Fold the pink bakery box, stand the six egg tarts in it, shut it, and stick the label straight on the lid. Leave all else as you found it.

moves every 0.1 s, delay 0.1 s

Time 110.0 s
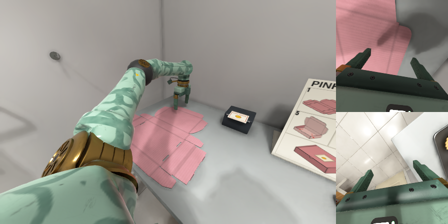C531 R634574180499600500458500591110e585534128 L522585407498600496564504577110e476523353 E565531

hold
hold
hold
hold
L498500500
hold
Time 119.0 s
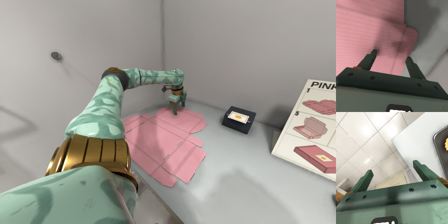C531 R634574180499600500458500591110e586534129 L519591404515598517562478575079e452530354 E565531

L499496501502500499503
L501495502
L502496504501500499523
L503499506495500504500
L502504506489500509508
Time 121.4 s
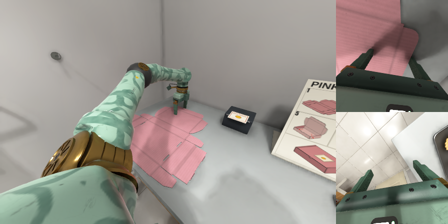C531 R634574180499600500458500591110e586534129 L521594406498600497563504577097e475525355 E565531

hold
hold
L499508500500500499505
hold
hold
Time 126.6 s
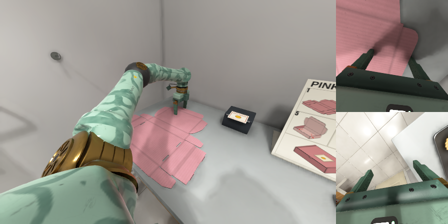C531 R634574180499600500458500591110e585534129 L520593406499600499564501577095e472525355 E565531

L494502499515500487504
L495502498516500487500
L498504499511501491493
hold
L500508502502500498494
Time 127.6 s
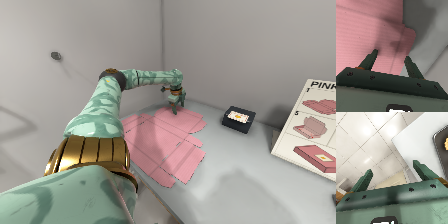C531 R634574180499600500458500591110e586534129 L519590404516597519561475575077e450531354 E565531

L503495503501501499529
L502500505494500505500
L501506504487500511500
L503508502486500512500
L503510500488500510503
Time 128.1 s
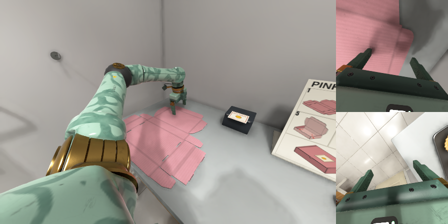C531 R634573180499600500458500591110e586534128 L519590406509599511563486577106e459525354 E565531

L501509500492500506500
L500508500496500503500
L500506500498500501500
L499506500500500500495
L499507499
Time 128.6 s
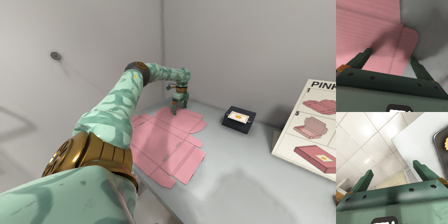C531 R634573180499600500458500591110e586534129 L520594406498600497563503577109e474525355 E565531

L498508498500500500500
L499508500500500499495
hold
L499508500500500499495
hold
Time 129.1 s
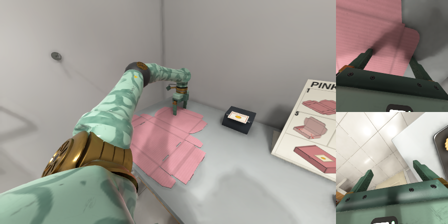C531 R634574180499600500458500591110e586534129 L520594406498600497564503577102e473525355 E565531

L499508500501500499495
hold
hold
hold
L498508499500500499505
hold
hold
hold
hold
hold
L498508499500500499505
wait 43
L497508500502500498490
L496507500505500496500
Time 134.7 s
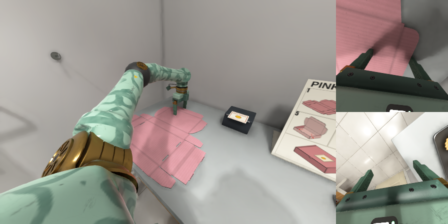C531 R634574180499600500458500591110e586534129 L520594406498600497564503577099e473525355 E565531

L495505501509499493500
L494503500511499491484
L494502500513500489500
L496501500514500488500
L497503500510500492500
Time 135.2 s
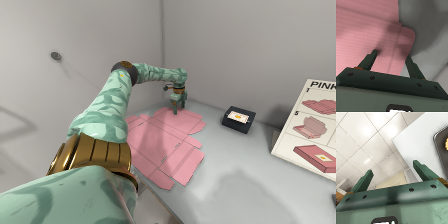C531 R634574180499600500458500591110e585534129 L519592405508599510563487577078e459525354 E565531

hold
hold
hold
L499501500501501499503
L500496500
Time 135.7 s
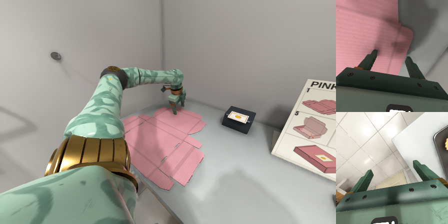C531 R634574180499600500458500591110e585534129 L518591405515597518561477576077e451529354 E565531

L501495502
L503495503500500500526
L500500500495500504500
L496504497489500509500
L496508497487500511500
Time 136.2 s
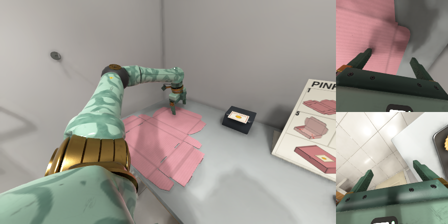C531 R634573180499600500458500591110e586534128 L519589405513598515562480576106e454526354 E565531

L499510499488500510503
L501510500492500506500
L501508500496500503500
L500505499498500501500
L499506499500500500495
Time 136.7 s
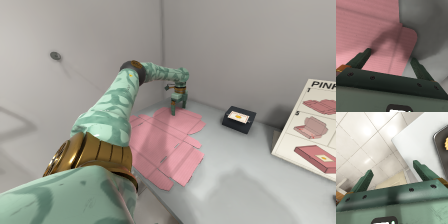C531 R634573180499600500458500591110e585534128 L518593405499600498563502577109e470524354 E565531

L499507499
L498508499500499500495
hold
L499508500500499499495
hold
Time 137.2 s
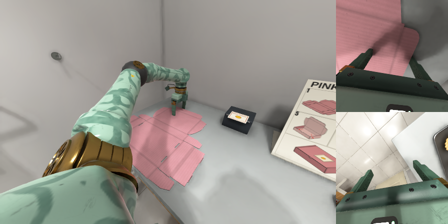C531 R634574180499600500458500591110e586534129 L518594405498600497563504577101e471524355 E565531

hold
L498508500501500499495
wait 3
L498508500500500499505
hold
hold
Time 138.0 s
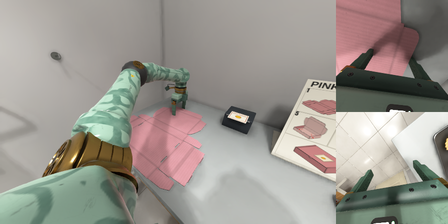C531 R634574180499600500458500591110e586534129 L518594405498600497563504577098e471524355 E565531

L498508499501500499505
hold
hold
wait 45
L497508499502500498504
L495507499505500496500
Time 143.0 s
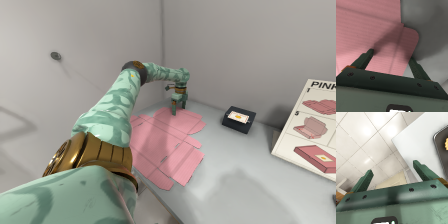C531 R634574180499600500458500591110e586534129 L518594405498600497563503577097e471524355 E565531

L494505499509500493500
L493504498512500490500
L493503498515500488504
L494503498516500487504
L498505499512500490504
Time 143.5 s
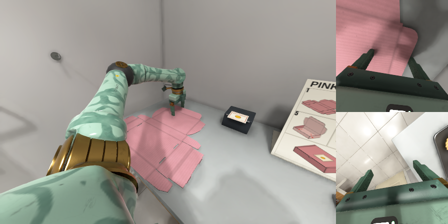C531 R634574180499600500458500591110e585534129 L516592403508599511562486577093e455526354 E565531

L501508501506501495504
L501510502502501498504
L502509503502501498504
L502509503502500498504
hold
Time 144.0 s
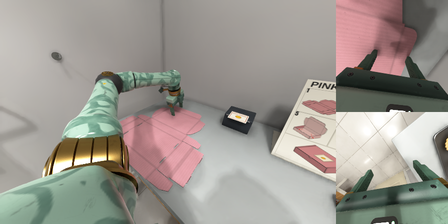C531 R634574180499600500458500591110e586534129 L516591402516597519561476575077e446533354 E565531

hold
L501509507496499502524
L502509510491499507526
L503513508488500511500
L502514504488500510494
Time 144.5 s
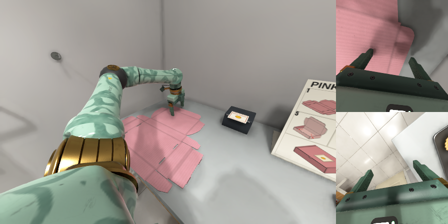C531 R634574180499600500458500591110e586534129 L516591404510599511562485577100e454526354 E565531

L501511502494500505500
L499508500500500500494
L498505500505500496500
L497504500507500495494
L497502500509500493500
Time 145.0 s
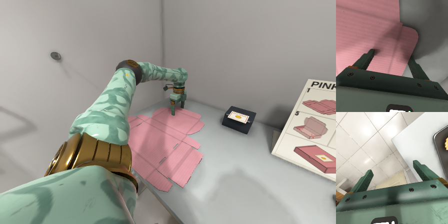C531 R634574180499600500458500591110e585534129 L516593404501600501563499578092e465523354 E565531

L497502500510500492500
L496501499511500491500
L494502498512500490494
L495502497511500490500e458563498
L499504496510501491494e475595498
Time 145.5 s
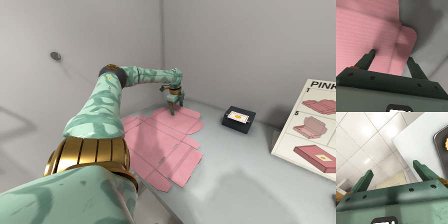C531 R634574180499600500458500591110e585534129 L515591403513598517561479577086e448529353 E565531

L501505497510501492500e491602493
L501505497511500491494e498582488
L499505497511500490500e496562484
L499506497511500490494
L499507496510500491494
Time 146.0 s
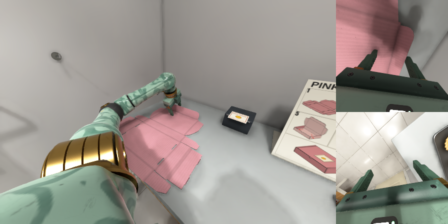C531 R634574180499600500458500591110e586534129 L514589401526591532557459571075e441565350 E565531

L499508496508500492494
L499509496506500493494
L499509497505500495494
L499510497503499496500
L500500502500500500494
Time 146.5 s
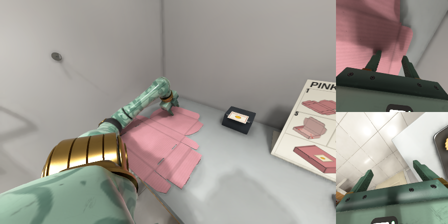C531 R634574180499600500458500591110e586535129 L512588400534584543553445565056e439578345 E565531

hold
L500499503501500499494
R499498500 L500499500
L500500499500500499494
L499500501500500500500
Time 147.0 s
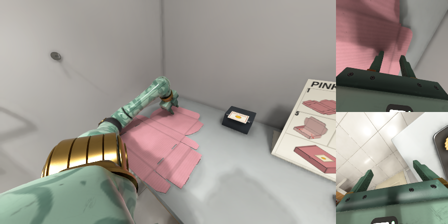C531 R634574180499600500458500591110e586534129 L512588400534584543553445564044e439577344 E565531

L499501501e496494501
Le494491501
hold
hold
hold
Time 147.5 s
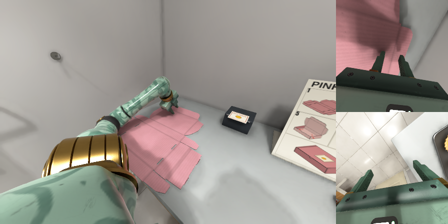C531 R634573180499600500458500591110e586534128 L512588400534584543554445564038e437575344 E565531

L500500500
hold
L501499501497500502524
L506499503488500509500
L509499505482501514530
L505498506482500514500
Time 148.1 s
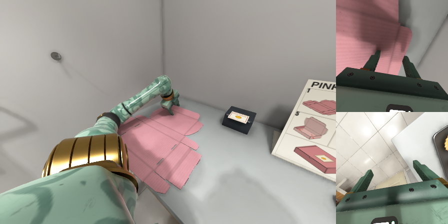C531 R634574180499600500458500591110e586534128 L513588400530588537556453568062e439568348 E565531

L500497506484499512500e524396508
L501494507485498512524
L506494507482498514500
L510495506482499513500
L509497502489501507500
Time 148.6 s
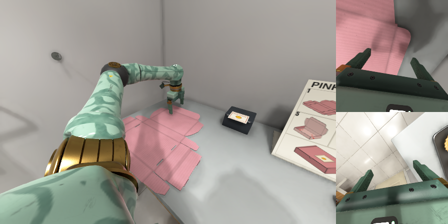C531 R634574180499600500458500591110e586534129 L514587404504600508562491578110e457523353 E565531

hold
hold
hold
L495511496501499499500
L490520493
